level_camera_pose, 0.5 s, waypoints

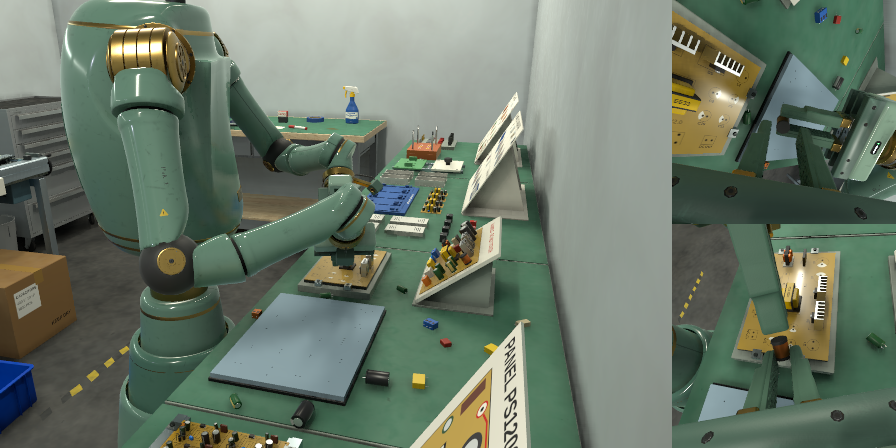R 11 418 1007, -4 71 70, 100 0 5, 15. L 11 388 1045, 4 70 -71, 4 -71 -70, 28. Base. Camera 1306, 0 32 95, 100 0 0
R503605502496571570600500505015 L503597511504570429504429430028 B500500500

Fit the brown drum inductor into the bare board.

R503605502496571570600500505010 L502601507503570428505428431028
